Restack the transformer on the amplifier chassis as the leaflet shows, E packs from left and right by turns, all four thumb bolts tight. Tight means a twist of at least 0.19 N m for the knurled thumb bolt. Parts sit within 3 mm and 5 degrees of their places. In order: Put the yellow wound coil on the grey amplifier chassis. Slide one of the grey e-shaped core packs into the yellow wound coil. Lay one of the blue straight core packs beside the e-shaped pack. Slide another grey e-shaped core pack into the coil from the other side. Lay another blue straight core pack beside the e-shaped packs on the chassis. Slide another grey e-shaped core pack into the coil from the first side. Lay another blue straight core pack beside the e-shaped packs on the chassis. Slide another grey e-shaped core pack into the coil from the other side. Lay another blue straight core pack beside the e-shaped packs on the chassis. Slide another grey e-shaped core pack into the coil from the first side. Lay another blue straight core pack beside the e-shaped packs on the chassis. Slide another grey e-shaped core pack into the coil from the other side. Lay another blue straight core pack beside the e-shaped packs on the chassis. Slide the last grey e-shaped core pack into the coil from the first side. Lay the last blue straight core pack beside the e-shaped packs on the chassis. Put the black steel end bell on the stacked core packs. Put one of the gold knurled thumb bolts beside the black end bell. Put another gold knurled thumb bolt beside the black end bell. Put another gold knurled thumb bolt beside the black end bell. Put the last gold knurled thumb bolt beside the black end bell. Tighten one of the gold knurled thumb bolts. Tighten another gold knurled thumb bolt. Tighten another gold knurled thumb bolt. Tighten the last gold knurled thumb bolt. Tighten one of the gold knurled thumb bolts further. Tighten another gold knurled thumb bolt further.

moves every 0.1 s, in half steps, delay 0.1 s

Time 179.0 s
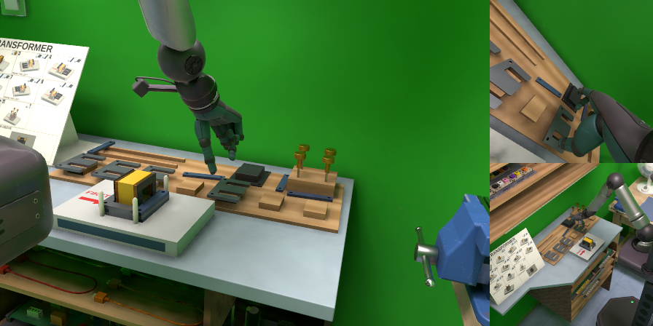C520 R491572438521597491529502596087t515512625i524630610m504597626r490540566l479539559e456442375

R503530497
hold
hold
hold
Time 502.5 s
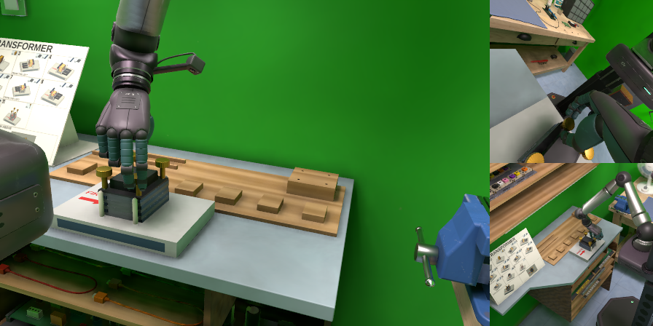C520 R461564399500600500509500400031t515524625i524569626m507569625r490541566l478539559e485454368

R503500499500596500500t500505500i499497499m500497500
R503500499500618500500t502507497i499499498m499500498r500500499
R503500499502632501500t504516494i498495497m499496496r500500497l501501498
R501500496501636503500t504523491i498490496m499491495
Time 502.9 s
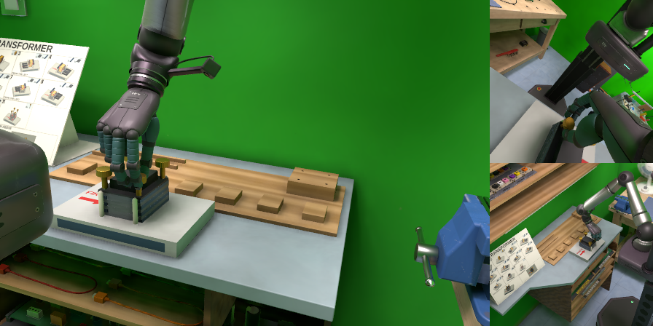C520 R461564399501600500461501408020t513529625i524563625m507564626r490541566l478539559e490455363

R501498496501638503500t504521492r500500497l501501497
R501498496499638502500t504522492i498487496m500489496r500500497
R499498496499638502500l500500498
R499498496502638501500r500500497l500500498
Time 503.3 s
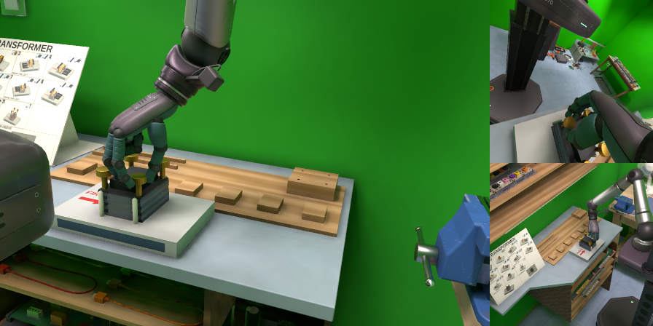C520 R461564399500600500406501467017t514531624i524563625m506563624r490541562l479540556e496451349

R500498494502640501500i498488496l500500498
R499498496502640501500
R499498496501638503500r500501497l500501498
R499498496502638501500
